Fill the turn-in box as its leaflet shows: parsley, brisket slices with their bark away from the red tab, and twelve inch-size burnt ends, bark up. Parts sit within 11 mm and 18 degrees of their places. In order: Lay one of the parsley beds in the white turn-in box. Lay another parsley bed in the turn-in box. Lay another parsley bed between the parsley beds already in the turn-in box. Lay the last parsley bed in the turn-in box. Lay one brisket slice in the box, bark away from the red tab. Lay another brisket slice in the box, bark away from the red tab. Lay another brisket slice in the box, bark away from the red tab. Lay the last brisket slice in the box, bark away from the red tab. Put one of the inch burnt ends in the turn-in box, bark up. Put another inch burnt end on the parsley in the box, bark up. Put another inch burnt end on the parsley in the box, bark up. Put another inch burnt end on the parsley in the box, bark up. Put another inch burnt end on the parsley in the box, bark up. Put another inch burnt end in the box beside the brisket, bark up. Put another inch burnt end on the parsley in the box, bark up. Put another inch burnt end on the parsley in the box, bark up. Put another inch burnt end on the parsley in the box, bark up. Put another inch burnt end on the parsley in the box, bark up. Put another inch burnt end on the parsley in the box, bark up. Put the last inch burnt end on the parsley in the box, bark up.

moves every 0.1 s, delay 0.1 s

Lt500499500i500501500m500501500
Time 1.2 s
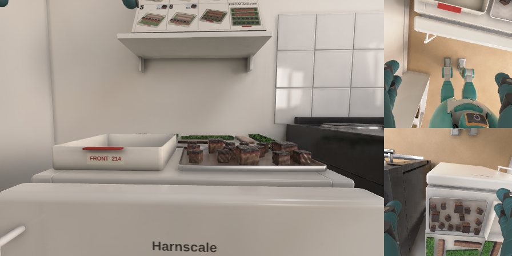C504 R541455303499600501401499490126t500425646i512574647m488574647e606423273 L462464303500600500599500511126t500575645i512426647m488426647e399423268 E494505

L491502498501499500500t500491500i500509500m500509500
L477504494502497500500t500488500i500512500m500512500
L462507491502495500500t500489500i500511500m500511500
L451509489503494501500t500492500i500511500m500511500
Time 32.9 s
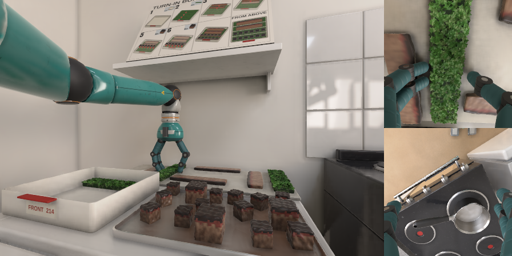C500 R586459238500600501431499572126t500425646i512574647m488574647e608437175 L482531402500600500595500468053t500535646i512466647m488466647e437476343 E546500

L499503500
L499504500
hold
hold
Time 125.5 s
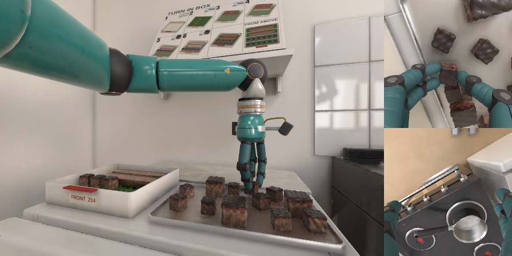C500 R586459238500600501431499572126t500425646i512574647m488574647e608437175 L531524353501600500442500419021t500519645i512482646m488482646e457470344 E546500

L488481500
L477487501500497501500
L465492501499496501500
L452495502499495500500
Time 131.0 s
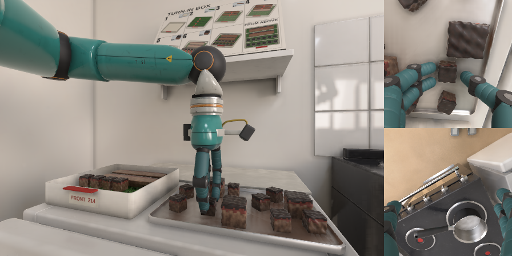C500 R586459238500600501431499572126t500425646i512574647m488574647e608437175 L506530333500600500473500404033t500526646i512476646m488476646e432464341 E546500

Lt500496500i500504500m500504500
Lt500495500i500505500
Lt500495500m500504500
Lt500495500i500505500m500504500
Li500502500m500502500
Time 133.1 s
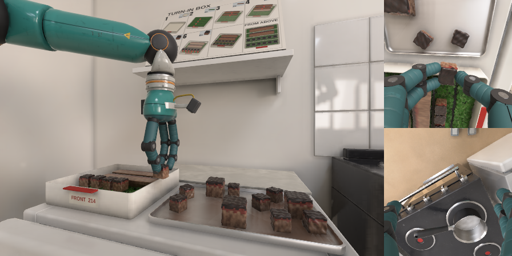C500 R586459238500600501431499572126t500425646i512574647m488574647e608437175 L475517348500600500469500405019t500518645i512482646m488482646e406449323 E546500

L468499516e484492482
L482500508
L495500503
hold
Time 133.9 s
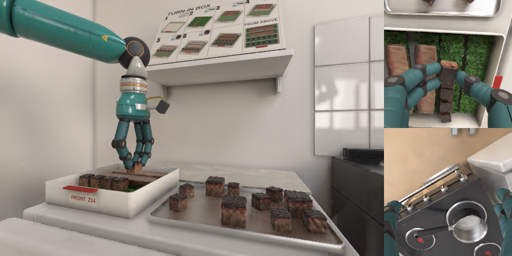C499 R586458238500600501431499572126t500425646i512574647m488574647e608437176 L466521352500600500469500405019t500518645i512482646m488482646e402447319 E546500

L499520501501496500500
L500512500t500500499i500501500m500500501
L500504500t500503500i500497500m500497500
Lt500505500i500495500m500495500
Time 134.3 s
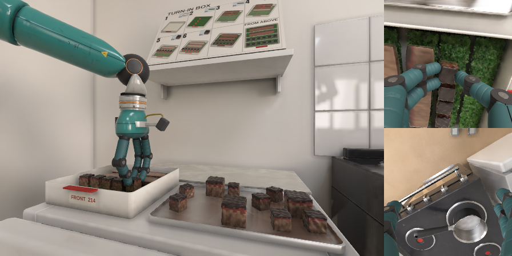C500 R586459238500600501431499572126t500425646i512574647m488574647e608436175 L466527353500600500473500404020t500518645i512482646m488482646e403447320 E546500

Lt500505500
Lt500504500
Lt500502500
hold
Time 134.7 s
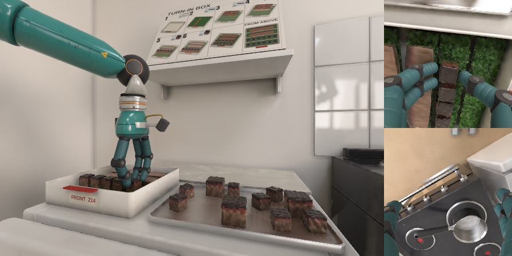C500 R586459238500600501431499572126t500425646i512574647m488574647e608437176 L466526353500600501473500404029t500524645i512478646m488478646e403447320 E546500

Lt500499500
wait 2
L501490500t500502500i500498500m500498500
L504482500
L513485501
L524492502499500499500
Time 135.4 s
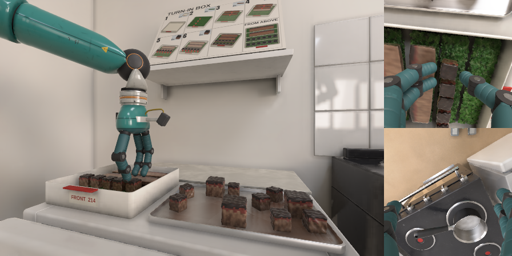C499 R586458238500600501431499572126t500425646i512574647m488574647e608437176 L467522353500600501473501404032t500525645i512476646m488476646e404447320 E546500

L541497503
L555500503500501500500
L563502503
L567503503500501500500e557526534
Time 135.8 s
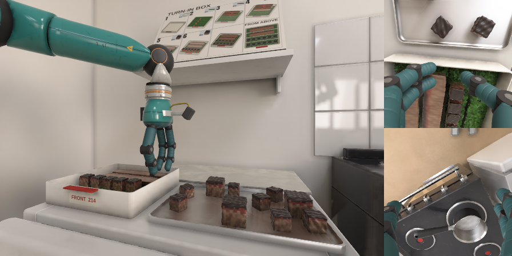C500 R586459238500600501431499572126t500425646i512574647m488574647e608436175 L491521354500600500472500404033t500526645i512476646m488476646e419458334 E546500

L568502503e561520527
L565501503
L552501503501501500500
L537501502
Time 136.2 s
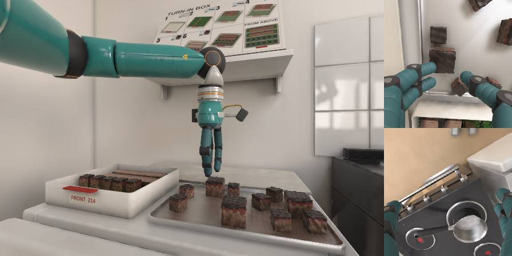C500 R586459238500600501431499572126t500425646i512574647m488574647e608437175 L516521355500600499471499404033t500526645i512476646m488476646e445466343 E546500

L519500501
hold
hold
hold
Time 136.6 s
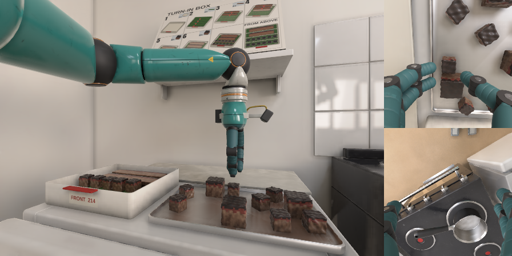C500 R586459238500600501431499572126t500425646i512574647m488574647e608437175 L523521356500600500471500404033t500526645i512476646m488476646e449467344 E546500

L498509499500499500500
L497518499500498500500
L497521500
L499518500
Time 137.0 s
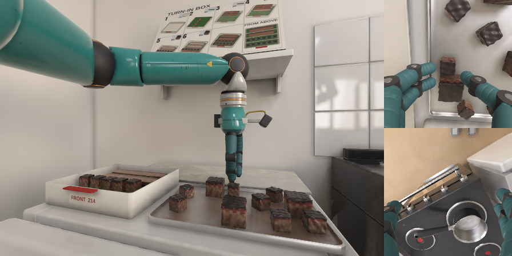C500 R586459238500600501431499572126t500425646i512574647m488574647e608437175 L522526355500600500472500404033t500526645i512476646m488476646e448469344 E546500

L500511500
hold
hold
Lt500497500i500503500m500503500
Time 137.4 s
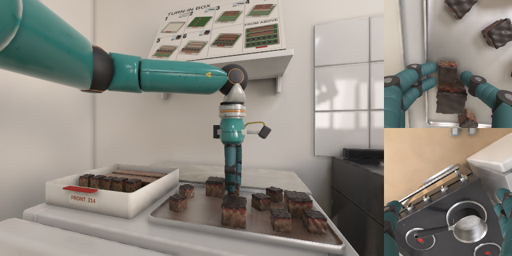C500 R586459238500600501431499572126t500425646i512574647m488574647e608437175 L522530356500600500472500404033t500525645i512476646m488476646e448470344 E546500

Lt500496500i500504500m500504500
Li500504500
Lt500496500i500504500m500504500
Lt500496500i500504500m500504500
Lt500498500i500501500m500501500
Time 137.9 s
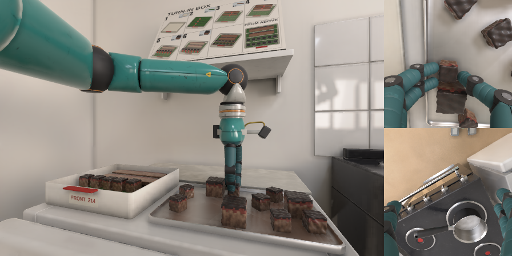C500 R586459238500600501431499572126t500425646i512574647m488574647e608437175 L522530356500600500472500404024t500521645i512480646m488480646e448470344 E546500

Lt500497500i500502500m500502500
Lt500497499i500502499
hold
Li500503499m500502499
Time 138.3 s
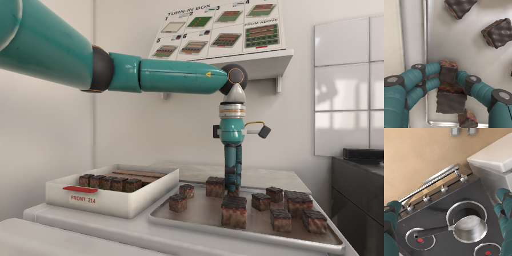C500 R586459238500600501431499572126t500425646i512574647m488574647e608437175 L522530356500600500472500404020t500518645i512482646m488482646e448470344 E546500

hold
L500498500i500502500m500502500
L500488500
L500476500
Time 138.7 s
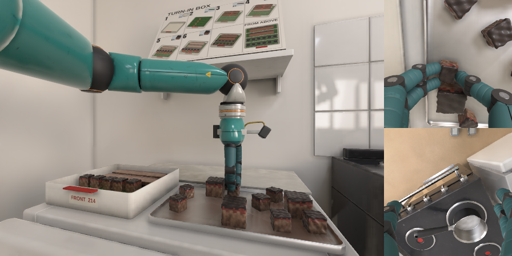C500 R586459238500600501431499572126t500425646i512574647m488574647e608437175 L522529356500600500472500404019t500518645i512482646m488483646e448469344 E546500

L497474500
L493479499t500498500
L485488498499501500500
L475495497
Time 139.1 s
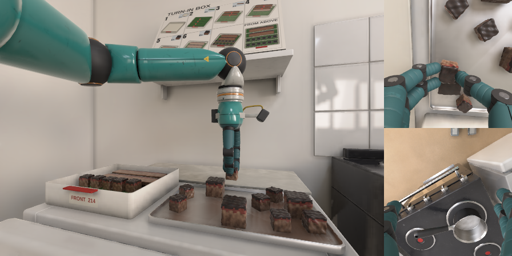C500 R586459238500600501431499572126t500425646i512574647m488574647e608437175 L518519355500600500472500404019t500518645i512482646m488483646e445466343 E546500

L460499495500501500500i500503499m500502499
L448499494500501500500t500498499
L447497494500502500500
L450496494m500501500
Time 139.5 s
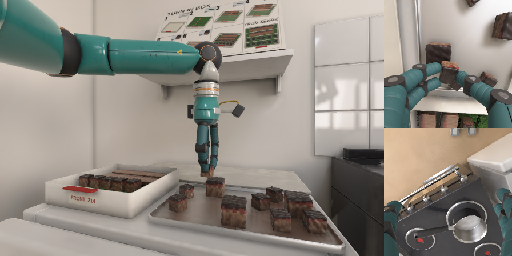C500 R586459238500600501431499572126t500425646i512574647m488574647e608437175 L498518353501600501470501405018t500518645i512483646m488484646e425460338 E546500

L453496494499501501500i500502500
L455496494499502500500
L461497495
L469499496
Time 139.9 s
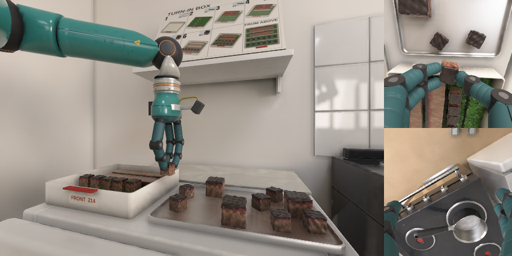C500 R586459238500600501431499572126t500425646i512574647m488574647e608437175 L479517350501600500468500405018t500518645i512483647m488484646e408451326 E546500

L483500498
L495500500500500501500
hold
hold
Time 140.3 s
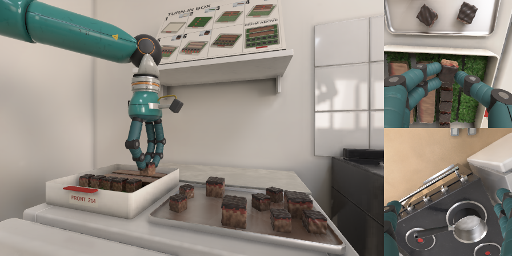C500 R586459238500600501431499572126t500425646i512574647m488574647e608437175 L474517350500600500467500405018t500518645i512483647m488484646e406449323 E546500

hold
hold
L499510501
L498520501
L497523500
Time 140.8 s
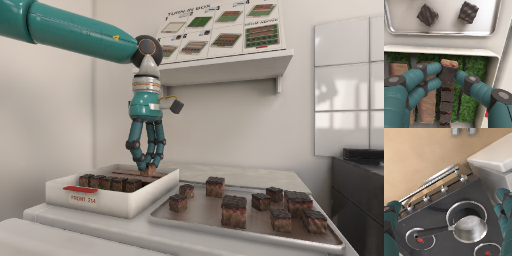C499 R586459238500600501431499572126t500425646i512574647m488574647e608437175 L474520350500600500468500405018t500518645i512483647m488484646e406449323 E546500

L498520500500499500500
L499512500t500499500i500500499m500499500
Lt500503500i500497500m500496500
Lt500506500i500495500m500494500
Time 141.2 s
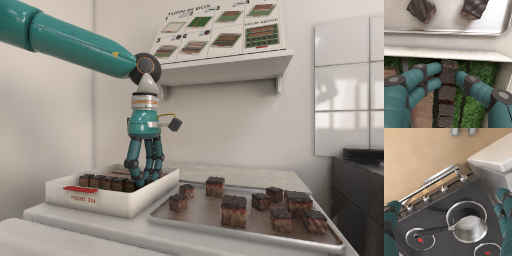C500 R586459238500600501431499572126t500425646i512574647m488574647e608437175 L473527350500600500468500405020t500518645i512482646m488482646e406450324 E546500

Lt500506500i500496500
Li500497500
hold
Lt500500501
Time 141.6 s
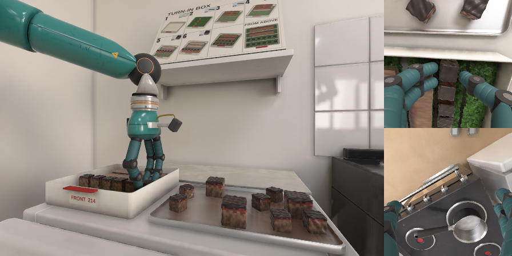C500 R586459238500600501431499572126t500425646i512574647m488574647e608437175 L473527350500600500468500405029t500524646i512477647m488478646e406450324 E546500

hold
Lt500499500
hold
L500499500t500502499i500498500m500498500
L501491500t500502500
L503483498
L510485495500499500500
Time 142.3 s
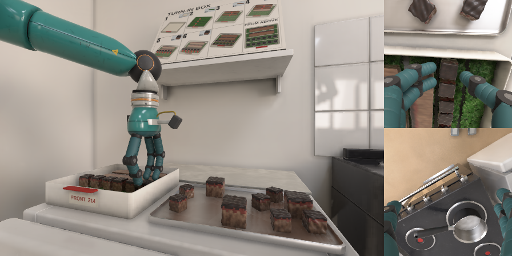C500 R586459238500600501431499572126t500425646i512574647m488574647e608437175 L474522349500600500469500405033t500525645i512476647m488476646e406449323 E546500

L518492491500498500500
L531498484500497500500
L543501478500495500500
L552502473500494500500e540521530
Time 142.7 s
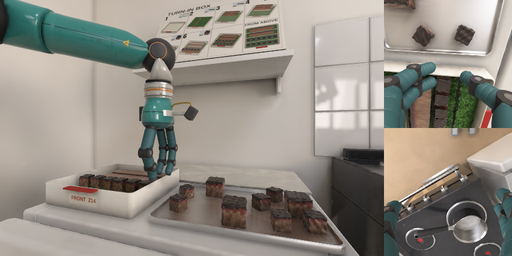C500 R586459238500600501431499572126t500425646i512574647m488574647e608437175 L489521342500600500475500403033t500525645i512475647m488476646e414455331 E546500

L556501471500494500500e549521530
L558500470500494499500e557519525
L558501470499494499500
L556500471499494500500
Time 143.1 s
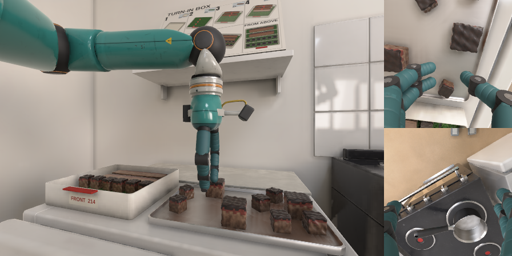C500 R586459238500600501431499572126t500425646i512574647m488574647e608437176 L512521330500600500482500402033t500525645i512475647m488476646e438463342 E546500

L553499472500494500500
L543500477500495500500
L530500484500496500500
L515500492
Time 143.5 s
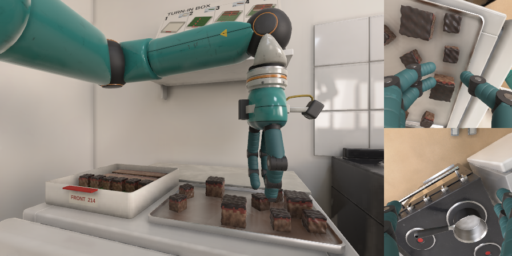C499 R586459238500600501431499572126t500425646i512574647m488574647e608436176 L530521320499600500490500401033t500525645i512475647m488476646e460468344 E546500

L505500498
L500500500500500499500
hold
hold
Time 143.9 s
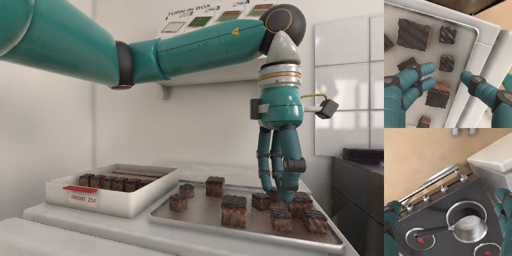C500 R586459238500600501431499572126t500425646i512574647m488574647e608437175 L532521319500600500490500400033t500525645i512475647m488476646e462468344 E546500

L501509500
L501518500
L501521500500501500500e501505500
L501519500e501505500
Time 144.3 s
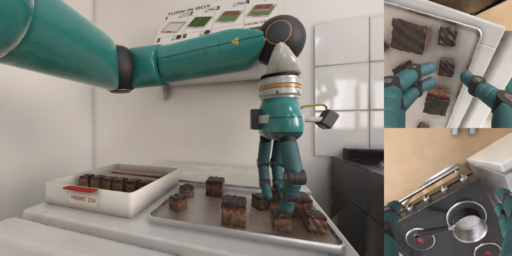C500 R586459238500600501431499572126t500425646i512574647m488574647e608437175 L532528320500600500489500401033t500525645i512475647m488476646e462471344 E546500

L501511500
hold
hold
Lt500496500i500504500m500503500
Lt500495500i500505500m500504500
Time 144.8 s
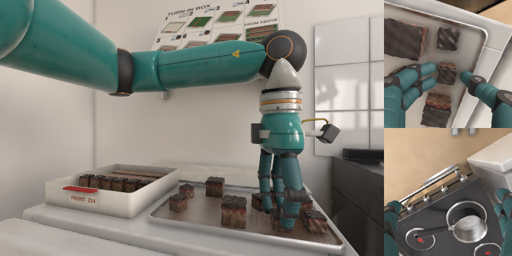C500 R586459238500600501431499572126t500425646i512574647m488574647e608437175 L532530320500600500489500401032t500525645i512476647m488476646e462472344 E546500

Lt500495500i500505500m500504500
Lt500495500i500505500m500504500
Lt500499500i500501500m500500501
Lt500497499i500503499m500502500
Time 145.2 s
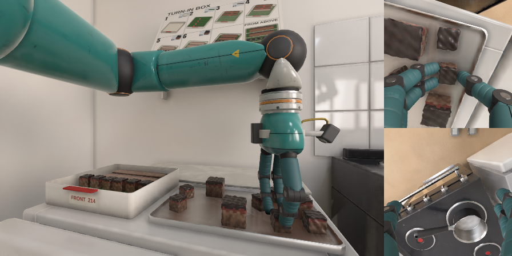C500 R586459238500600501431499572126t500425646i512574647m488574647e608437175 L532530320500600500489500401022t500519645i512481647m488480647e462472344 E546500

Lt500497499i500503499m500503499
hold
hold
hold
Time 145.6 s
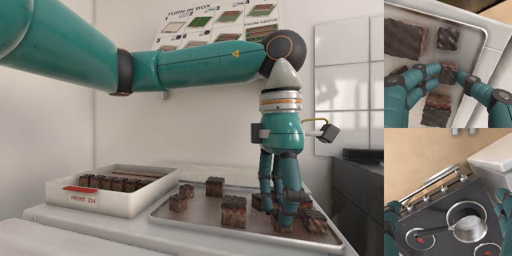C500 R586459238500600501431499572126t500425646i512574647m488574647e608437175 L532530320500600500489500401019t500518645i512483646m488482646e462472344 E546500

L499489500
L498479501
L493478503
L485483505500501500500
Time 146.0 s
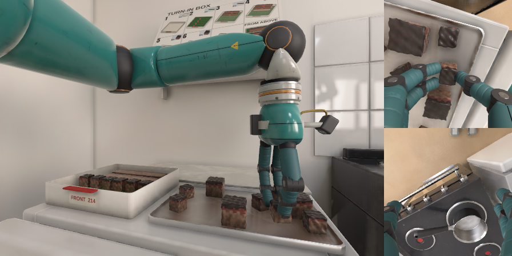C500 R586459238500600501431499572126t500425646i512574647m488574647e608437175 L532525320500600500489500401019t500518645i512483646m488482646e460469344 E546500

L473488508500502500500
L461491512500503500500
L449494516500503500500
L441496519500503501500
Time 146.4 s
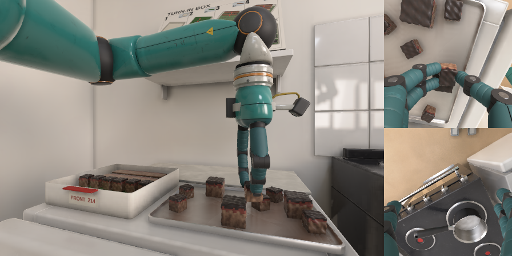C500 R586459238500600501431499572126t500425646i512574647m488574647e608437175 L515519325501600500485501401019t500518645i512483646m488482646e442464343 E546500

L438498519500504501500
L438499519500504500500
L438497520500504500500
L438495520500504501500
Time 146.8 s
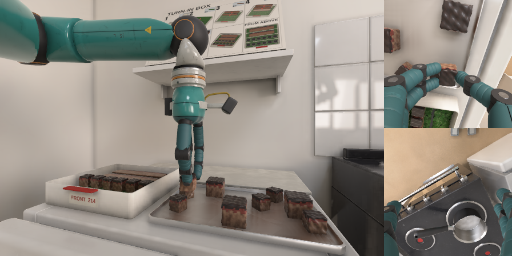C500 R586459238500600501431499572126t500425646i512574647m488574647e608437175 L487518334501600500480501402019t500518645i512483646m488482646e413453330 E546500

L438495519500504501500e455473452
L438497520500504500500e462478451
L438498520500504500500e469482454
L437499520500504501500
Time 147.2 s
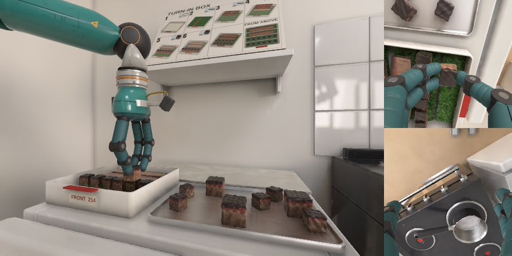C500 R586458238500600501431499572126t500425646i512574647m488574647e608436175 L463517341501600500475500403019t500518645i512483646m488482646e395442308 E546500

L438500520500505501500
L441501518500505501500
L453500515
L467500510500502501500e494501487
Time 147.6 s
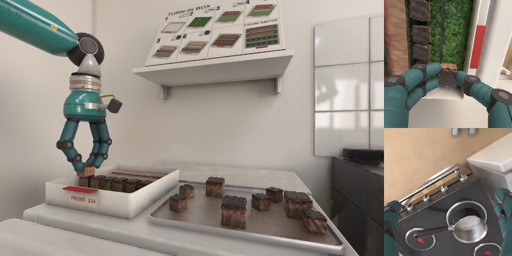C500 R586459238500600501431499572126t500425646i512574647m488574647e608437175 L437517349501600500469500405019t500518645i512483646m488482646e389438295 E546500

L483500505
hold
L500499501
hold
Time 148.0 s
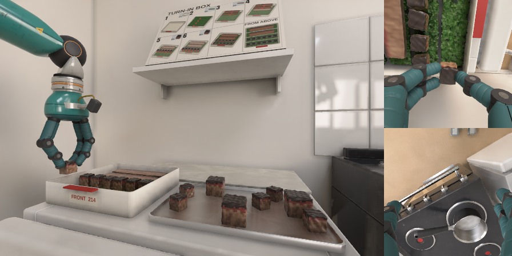C500 R586458238500600501431499572126t500425646i512574647m488574647e608436176 L431517351500600499467500405019t500518645i512483646m488482646e388439294 E546500

L500502500
L500510500
L501518499
L501521499
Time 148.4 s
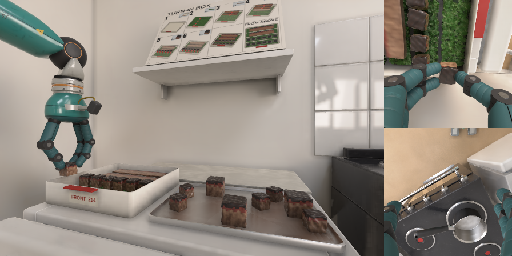C499 R586458238500600501431499572126t500425646i512574647m488574647e608436176 L431520351500600500467500405019t500518645i512483646m488482646e389439295 E546500

L500520499
L500512500501500500500t500499500i500499500m500501500
L500504500t500503500i500497500m500498500
Lt500505501i500496501m500497501
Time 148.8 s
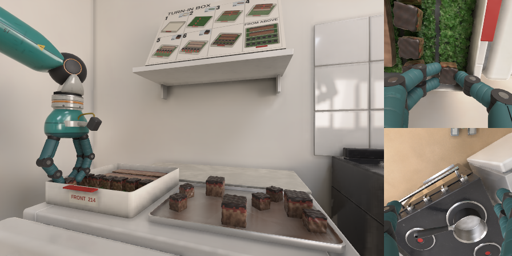C500 R586458238500600501431499572126t500425646i512574647m488574647e608436176 L431526351500600500467500405019t500518645i512482646m488482646e390439297 E546500

hold
Lt500503500i500498500
Lt500503500m500499500
hold
